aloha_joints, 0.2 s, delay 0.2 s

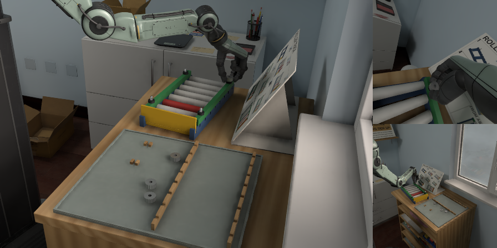R joints -45 36 61 8 -60 -13, 559 548 85, -1 0 -100, 55 84 0, 19, tips 16 36 148, 31 74 149, 8 76 150, -13 49 72. Torso joints 758. Base. Camera 1153 -718 668, -45 74 -49, 84 54 4
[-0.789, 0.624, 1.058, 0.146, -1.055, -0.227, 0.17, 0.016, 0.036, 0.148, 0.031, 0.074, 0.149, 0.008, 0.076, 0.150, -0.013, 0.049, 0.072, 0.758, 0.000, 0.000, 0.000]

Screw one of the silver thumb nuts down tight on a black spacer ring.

[-0.886, 0.606, 1.092, -0.247, -1.098, 0.412, 0.04, 0.024, 0.057, 0.142, 0.029, 0.064, 0.146, 0.007, 0.064, 0.145, -0.013, 0.051, 0.068, 0.758, 0.000, 0.000, 0.000]
